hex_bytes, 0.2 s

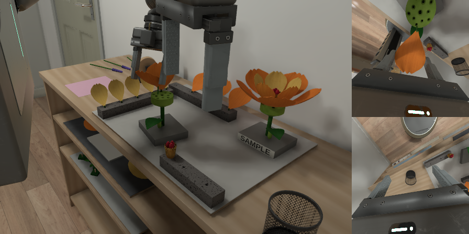R 17 128 337, 0 100 0, -37 0 93, 110. L -70 266 719, -17 92 -34, 90 0 -45, 74. Base. Camera 1371, 0 47 88, 100 -1 0

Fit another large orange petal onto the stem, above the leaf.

80080080080080080000080A7FA80880080080054E800800800
